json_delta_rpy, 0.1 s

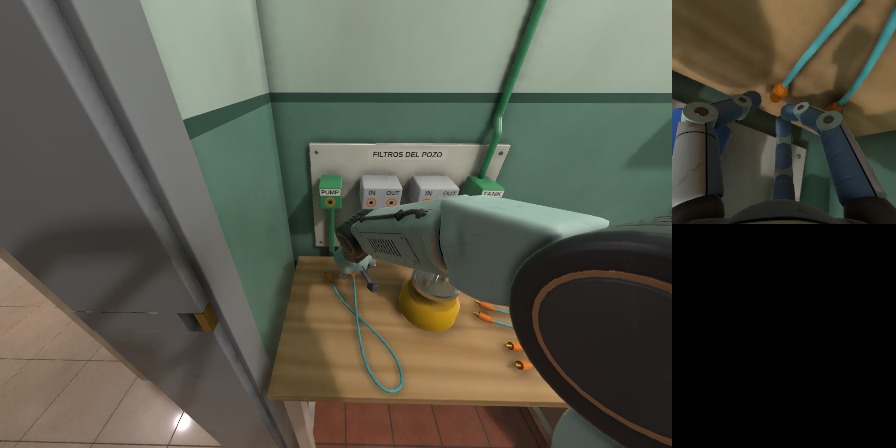R 583 191 42, 49 5 -87, -5 100 3, 18, tips 0 -36 146, 5 2 144, -10 5 147. Base. Camera 111 213 523, 82 3 -57, 4 -100 0

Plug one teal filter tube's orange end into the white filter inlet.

{"arm": {"position": {"x": 1.2, "y": 0.4, "z": -7.0}, "grip": 0.12}}
